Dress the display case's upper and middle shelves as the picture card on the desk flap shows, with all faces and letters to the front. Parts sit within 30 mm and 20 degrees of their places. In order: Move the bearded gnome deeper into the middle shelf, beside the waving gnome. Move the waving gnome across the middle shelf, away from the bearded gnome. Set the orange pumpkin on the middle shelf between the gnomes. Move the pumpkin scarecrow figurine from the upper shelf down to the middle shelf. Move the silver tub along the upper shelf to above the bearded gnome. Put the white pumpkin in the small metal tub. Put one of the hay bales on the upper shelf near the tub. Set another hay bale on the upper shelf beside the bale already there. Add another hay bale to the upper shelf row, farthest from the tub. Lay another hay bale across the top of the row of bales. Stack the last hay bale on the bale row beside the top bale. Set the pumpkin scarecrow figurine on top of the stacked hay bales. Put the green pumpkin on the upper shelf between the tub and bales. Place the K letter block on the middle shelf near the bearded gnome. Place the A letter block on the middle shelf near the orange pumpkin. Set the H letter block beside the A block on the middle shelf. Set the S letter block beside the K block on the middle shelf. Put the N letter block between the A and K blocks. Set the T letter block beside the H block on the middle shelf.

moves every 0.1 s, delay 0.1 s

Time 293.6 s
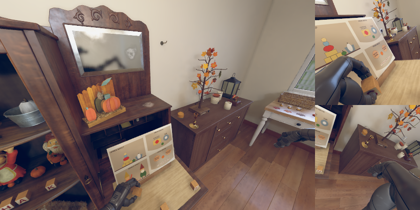C526 R605569301500600500494500600096t515488623i521606624m504606625r487607622l472604602e632540206 L470657320546577544488555417031t515475624i523430625m506430625r490457556l478458551e391620225

L442488485499483501500
L443488485499483501500
L442488484498483501500
L442488485498483501500e502474462
L441489487497483501500
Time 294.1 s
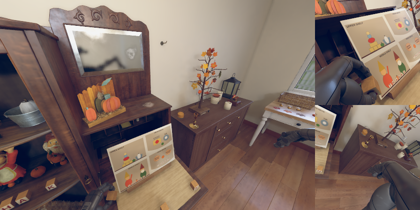C526 R605569301500600500494500600096t515488623i521606624m504606625r487607622l472604602e632540206 L442650313532578554510554416031t515475624i523430625m506430625r490457556l478458551e391609201

L441489490497483501500
L441490495496484501500
L441490500496484500500
L444491507496486501500e481477505
L448492513495487501500
